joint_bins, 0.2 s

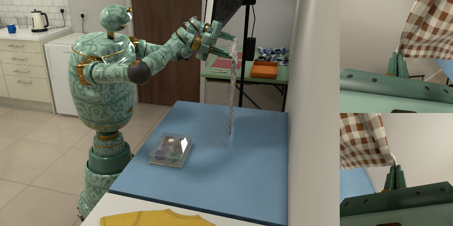R joints 108 26 -77 97 62 -94 7, 668 -98 1254, 95 1 -31, 31 1 95, 2. L joints 82 25 -39 103 50 -118 -6, 658 222 1257, 93 21 -30, -29 -7 -95, 2. Torso joints 299. Base. Camera 821 -1505 1638, -26 87 -43, 96 27 -2

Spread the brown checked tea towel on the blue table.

128 128 128 127 127 129 127 6 128 128 127 127 127 129 128 9 128 113 144 130
